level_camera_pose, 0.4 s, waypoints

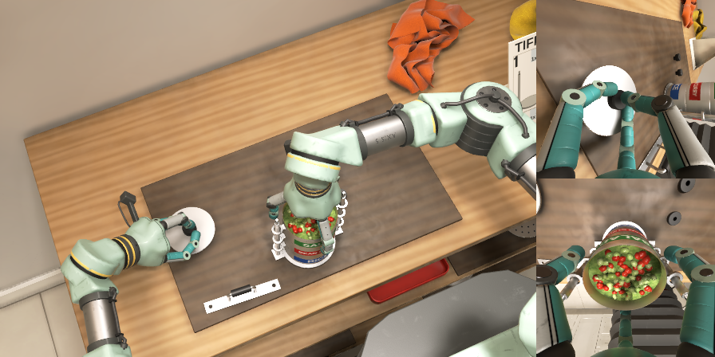R 50 1064 431, 1 100 0, 99 -1 -13, 113, tips 0 -66 147, 55 31 147, -55 32 147. L -185 1165 456, 61 59 53, 44 -81 39, 13, tips 0 1 143, 20 -9 146, -19 -8 145. Base. Camera 1205, -2 90 43, 100 3 0
R512766358501600500599499487113t500500500i500500500m500500500 L454791364561559553544419539013t500500500i500500500m500500500 B500500500

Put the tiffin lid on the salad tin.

R514750358498600500599502489121t500497500i504503500m496503500 L454783364561559553544419539000t500498499i488504495m511504495
